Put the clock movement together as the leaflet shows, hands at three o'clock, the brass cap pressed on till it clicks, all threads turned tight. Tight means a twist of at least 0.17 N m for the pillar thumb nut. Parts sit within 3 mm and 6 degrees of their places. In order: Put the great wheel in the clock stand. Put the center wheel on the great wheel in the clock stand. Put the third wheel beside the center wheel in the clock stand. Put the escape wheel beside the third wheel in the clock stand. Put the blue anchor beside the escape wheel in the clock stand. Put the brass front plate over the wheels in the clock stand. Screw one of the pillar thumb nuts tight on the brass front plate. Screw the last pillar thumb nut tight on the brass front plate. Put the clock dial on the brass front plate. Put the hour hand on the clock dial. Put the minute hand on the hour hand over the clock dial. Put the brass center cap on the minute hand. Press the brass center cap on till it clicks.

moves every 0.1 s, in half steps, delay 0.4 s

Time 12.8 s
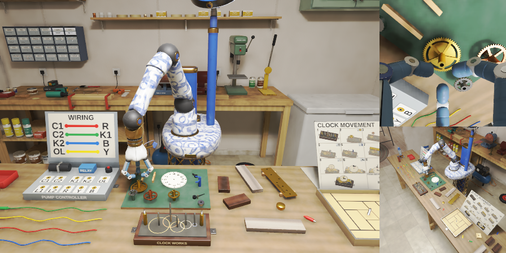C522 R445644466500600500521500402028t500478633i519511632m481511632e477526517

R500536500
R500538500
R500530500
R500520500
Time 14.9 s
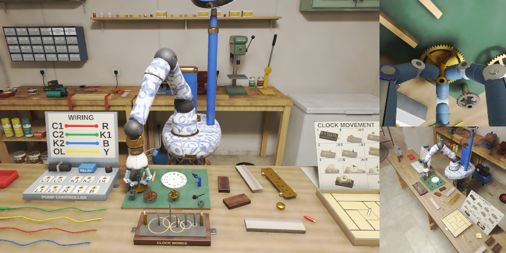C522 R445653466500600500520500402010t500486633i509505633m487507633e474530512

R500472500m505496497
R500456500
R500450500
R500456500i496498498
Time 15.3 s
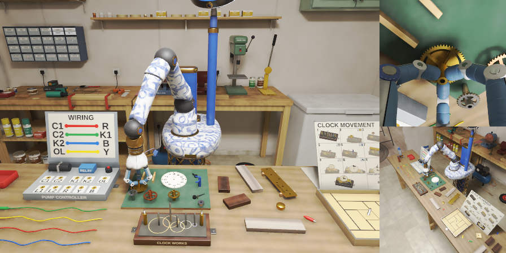C522 R445653466500600500520500402009t500488632i510506632m489507633e474530512

R500470500t500504498i495498497m506496496
R500486500t500505497i494497496m506495495
hold
hold
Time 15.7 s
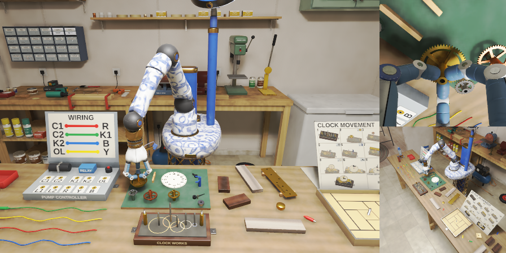C522 R445644466500600500520500402009t500488633i510505632m489507633e476526516

R500484500
R502466499500498500500
R507440489500494500500
R513422475500492500500
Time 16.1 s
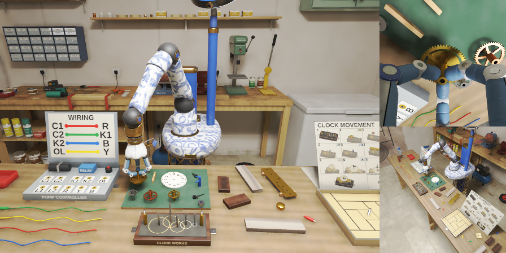C522 R445642466500600500520500402008t500488633i510505632m489506632e477525518

R525418450500490500500
R535428427500486500500
R544450410500484500500
R550468401500484500500
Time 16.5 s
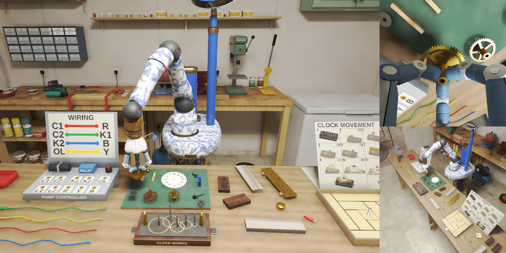C522 R446633464500600500522500403008t500488633i510505632m489506632e478523521

R552484397500484500500
R552494397500484500500
R550504395499484498500
R552510397497484500500
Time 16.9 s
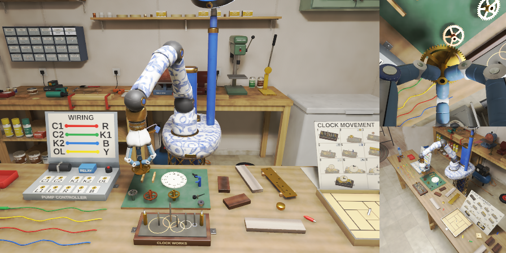C522 R455619446500600500533500406008t500488633i510505632m489506632e482525516

R548520402497488500500
R542530417497490500500
R526544445
R510550474
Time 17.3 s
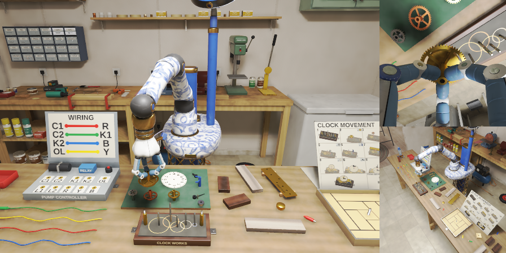C522 R464619427500600501543501410008t500488633i510505632m489506632e483535505

R502542493
R500530497
R500516500
R500504500500498500500
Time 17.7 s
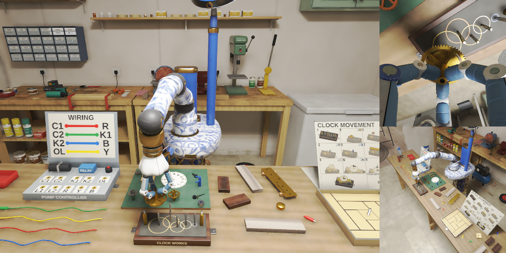C522 R471626412500600501548501412008t500488633i510505632m489506632e484552492

hold
hold
R503504498
R505508494
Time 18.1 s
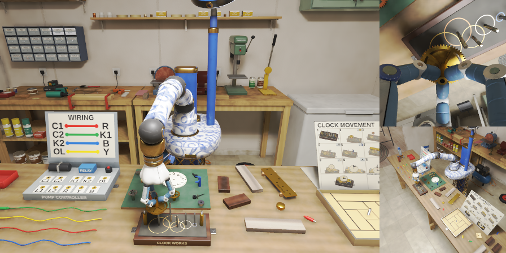C522 R472632411500600500548500412008t500488633i510505632m489506632e484555490

R504508495
R502506499
R500502500
hold
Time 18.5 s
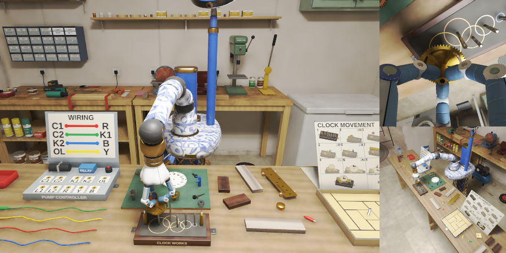C522 R472633411500600500549500413008t500488633i510505632m489506632e485556489

hold
hold
R501498502
hold
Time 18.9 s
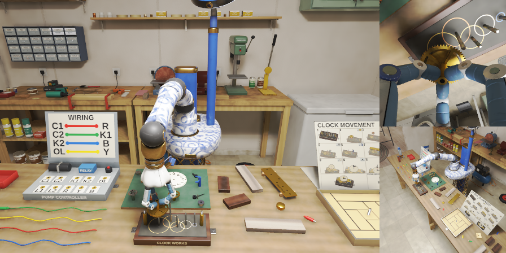C522 R472634410500600500549500413008t500488633i510505632m489506632e485557489

R500502500
R500504500
R500506500
R501506502
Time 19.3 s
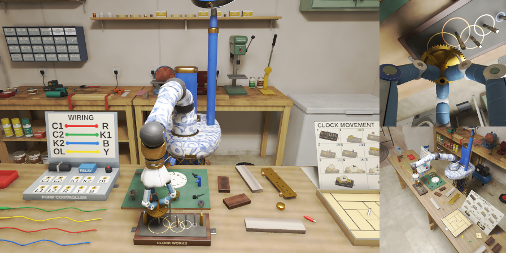C522 R472634410500600500549500413008t500488633i510505632m489506632e485557489

R500506500
R500504500
R500502500
hold
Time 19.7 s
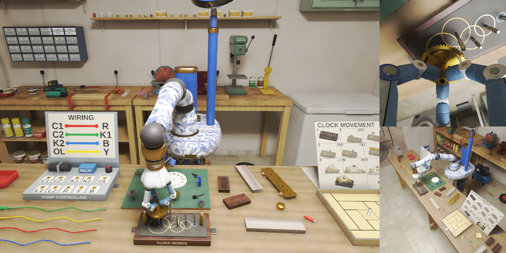C522 R472635410500600500549500413008t500488633i510505632m489506632e485557489

Ri495497497
hold
R500500500
R500510500
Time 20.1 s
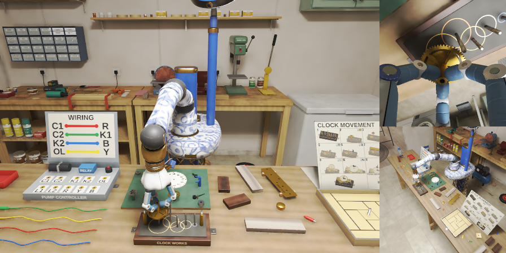C522 R473636410500600500549500413008t500488633i510505632m489506632e485558489

R501522502
R501532502
R501536502
R500536500
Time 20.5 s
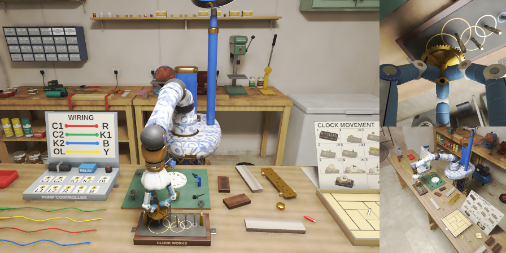C522 R473637410500600500549500413008t500488633i510505632m489506632e485558489

R500534500
R500524500
R501512502
R500504503
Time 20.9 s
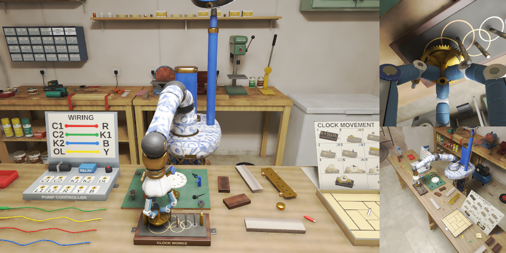C522 R473644410500600500549500413008t500488632i510505632m489506632e485560488

hold
hold
R500500500t500502499i497499498m503497498
Rt500499500i500499500m501500500
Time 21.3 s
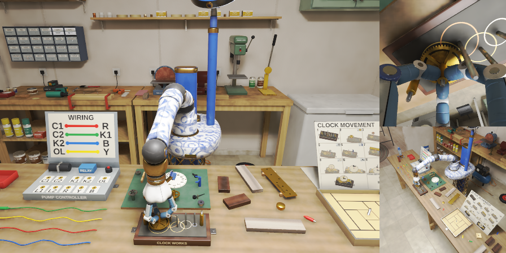C522 R473648410500600500549500413008t500488632i510505632m489506632e485562487

Ri501500500m499500500
Rt500498500i501501500m499501500
Rt500498500i502501500m498501500
Rt500497500i503502500m498501500
Rt500496500i505503500m496502500
Ri504503500m497501500
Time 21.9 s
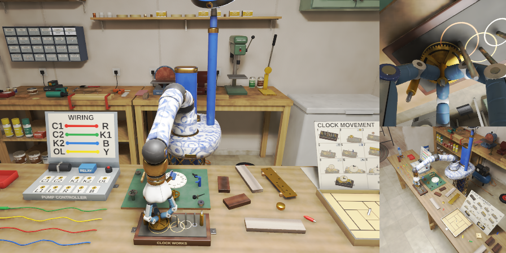C522 R473648410500600500549500413011t500486633i511506632m487507633e485562487

hold
Rt500499500
hold
hold
R500484500t500496500i503502500m497502500
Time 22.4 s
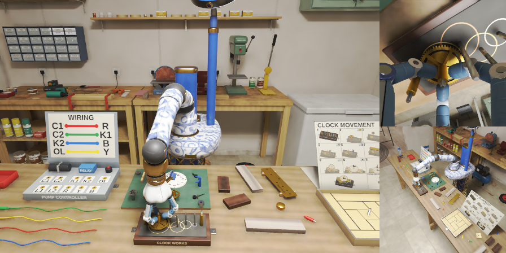C522 R473648410500600500549500413020t500482633i516509632m484509633e485562487

R500466500
R500440500
R498424504
R495426519500502500500
R487438538500504500500
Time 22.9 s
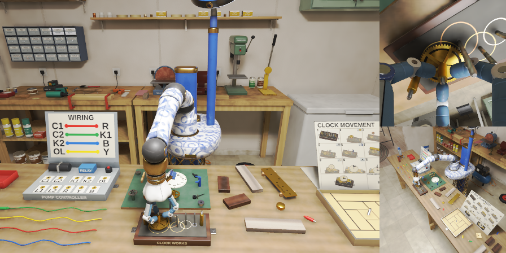C522 R473646410500600500549500413024t500480633i517510633m483510633e485561487

R476460567500506500500
R467478594500506500500
R463492609502508499500
R462504611503510500500
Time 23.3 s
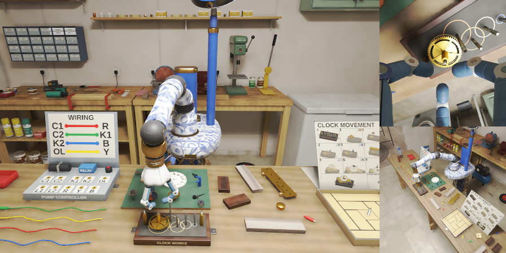C522 R472632413500600500548500412028t500478633i519511633m481511633e485554490

R464526601503510500500
R469546587503508500500
R478558563502506499500e499490511
R487558535500506500500e499506493
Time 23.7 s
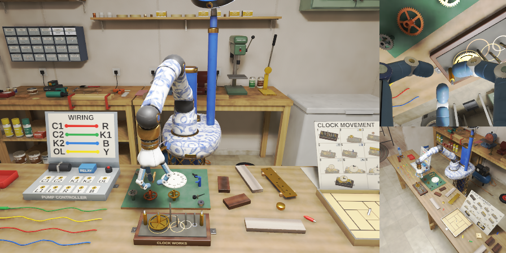C522 R465628432500600499543499410028t500478633i519511633m481511633e483536504

R497548515
R498532504
R498516501
hold
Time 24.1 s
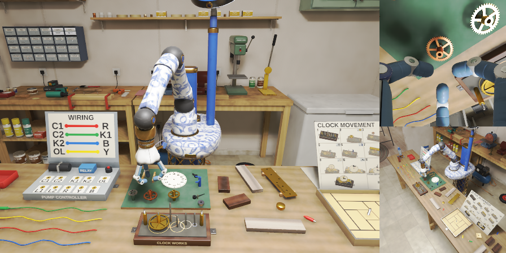C522 R460639449500600499538499407028t500478633i519511633m481511633e482529511

hold
hold
R502510499
R503522498503500500500
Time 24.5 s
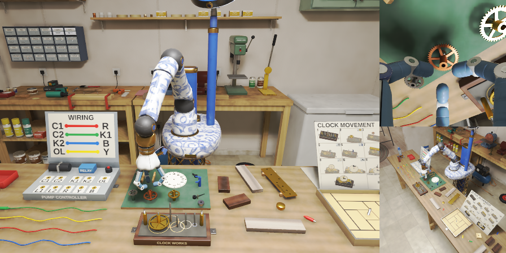C522 R460644450500600500537500407028t500478633i519511633m481511633e481531510

R502532496
R500536497
R500530500
R500520500
R500508500
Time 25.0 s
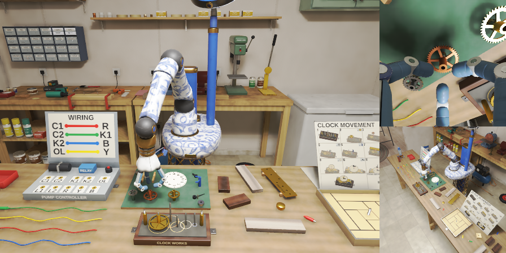C522 R460646449500600500537500407028t500478633i519511633m481511633e481532508

hold
hold
Rt500504500i498499500m503499500
Rt500506500i496498500m505498500
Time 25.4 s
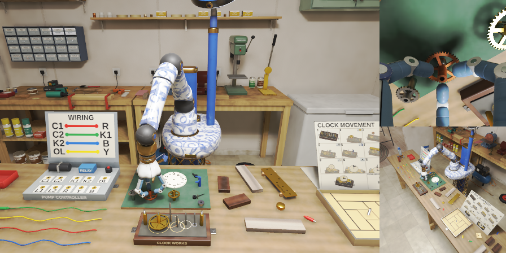C522 R460652449500600501537501407028t500478633i519511633m481511633e481535505

Rm505497500
Rt500504500i496497500m505497500
Rt500503500i496497500m505497500
Rt500504500i496497500m505497500
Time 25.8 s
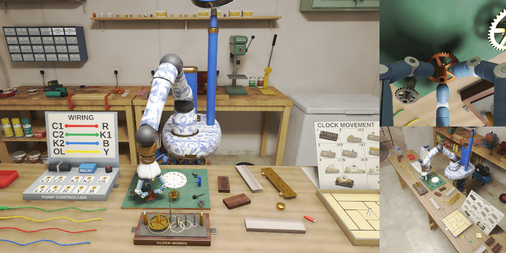C522 R460652449500600501537501407026t500480633i518511633m482510633e481535505

Rt500504500i495498500m505497500
Rt500504500i495498500m501499499
Rt500499500i498499500m500500499
Rt500502498i498498498m504497497
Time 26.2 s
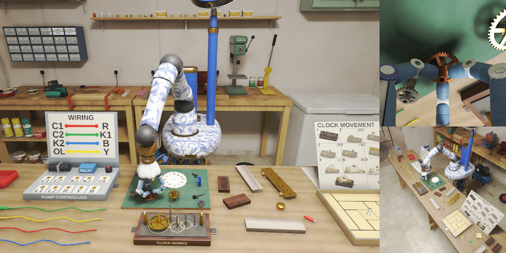C522 R460652449500600501537501407014t500485633i514507633m488507633e481535505

Rt500503497i496497496m507496495
Rm507496496
hold
R500494500m505497497
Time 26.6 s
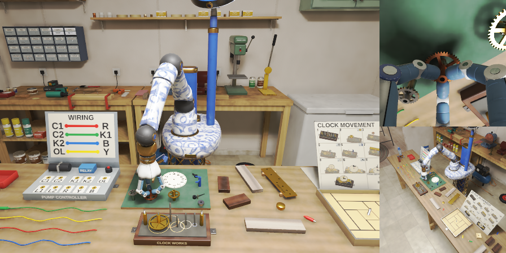C522 R460652449500600501537501407010t500487633i511506633m489506633e481535505

R500486500
R500472500
R500460500
R501462502
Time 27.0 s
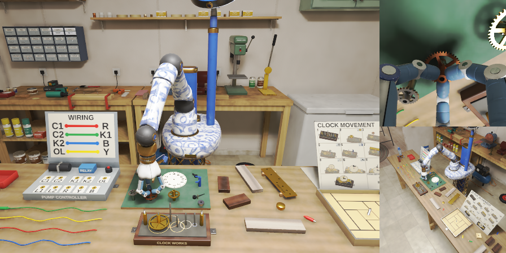C522 R460652449500600501537501407008t500487633i510506632m490506633e481535505

R500470500t500504498m505496497
R500484500t500505497i495497496m506496496
R500494500m506495496
hold
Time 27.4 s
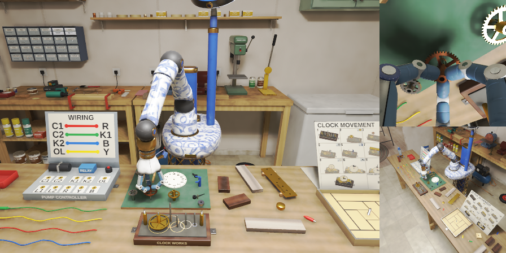C522 R460646449500600501537501407008t500487632i510506632m490506633e481533507

hold
R500484500
R500466497500498500500
R505440494500496500500
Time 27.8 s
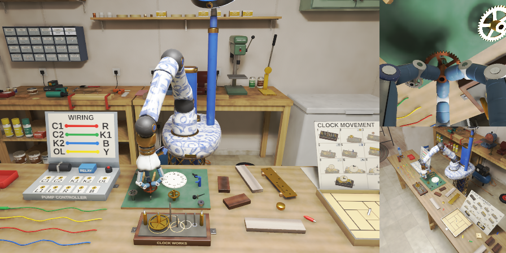C522 R460644449500600501537501407008t500487632i510506632m490506633e482531509

R512420483500494500500
R526412462500490500500
R539420442500488500500
R550444421500486500500
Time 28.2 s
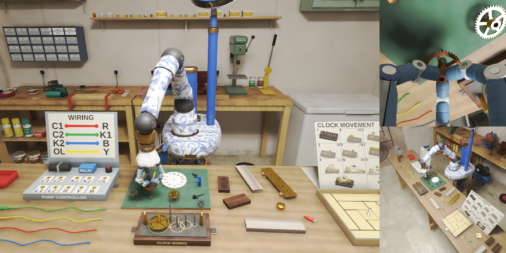C522 R460637448500600501538501408008t500487632i510506632m490506633e482529512

R559472409500486500500
R563494405500488500500
R562508407499488498500
R551518422499490498500
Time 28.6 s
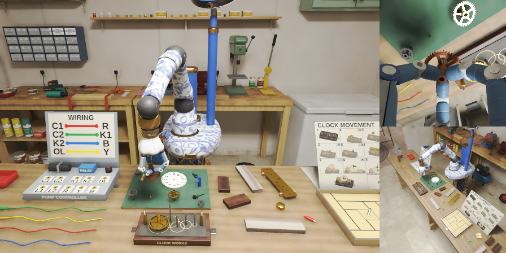C522 R467621437500600500546501411008t500487632i510506632m490506633e485529511

R537526443497494500500
R521528468
R507524487
R500514497
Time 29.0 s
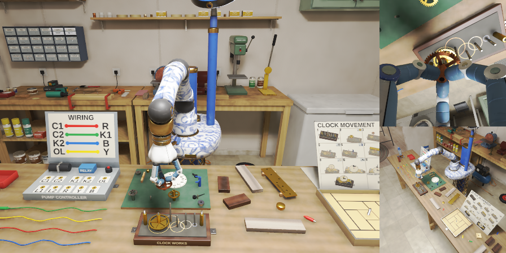C522 R479621420500600501553501415008t500487632i510506632m490506633e488540500

hold
hold
hold
R499500498i496497497m506495495
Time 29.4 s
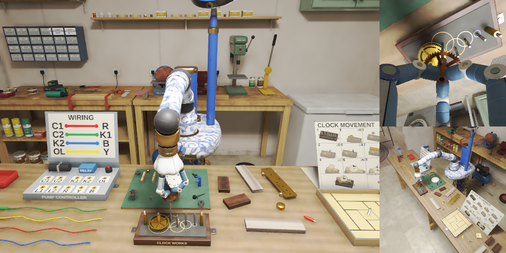C522 R482626414500600500554500416008t500487632i510506632m490506633e490549493

R499502498
R500504500
R500504500
R500506500
R500506500
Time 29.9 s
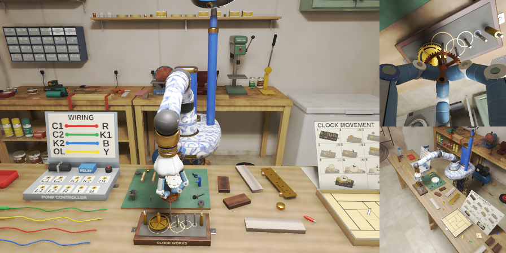C522 R482626414500600500554500416008t500487632i510506632m490505633e490548494

R498506501
R498506501
R500504500
hold
